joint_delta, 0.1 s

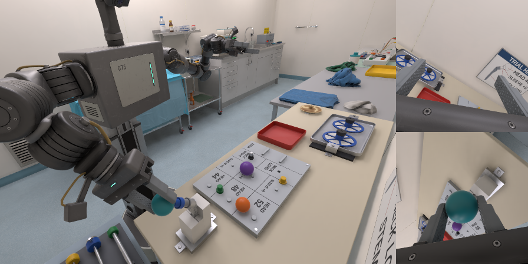R joints 104 71 -97 125 -58 -6 25, 519 -338 178, 51 33 -79, -70 -37 -61, 46. L joints -7 64 59 142 -63 -14 -51, 451 453 377, 98 -20 -7, -16 -92 35, 110. Torso joints 741. Base. Camera 734 -503 489, -48 72 -50, 85 52 -7

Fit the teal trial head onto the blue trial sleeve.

R491502500502515493498490 L500500500500500500500500 B500500500
